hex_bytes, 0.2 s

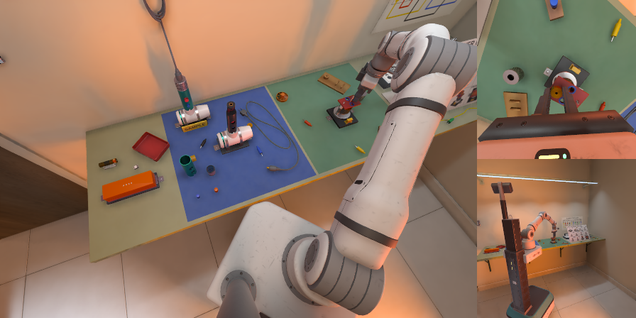R 495 632 615, 0 100 0, -53 0 -85, 23. Base. Head 28 63. Camera 739, 0 89 45, 100 0 0

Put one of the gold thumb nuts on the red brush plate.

80680881B800800800FFB800800800800800
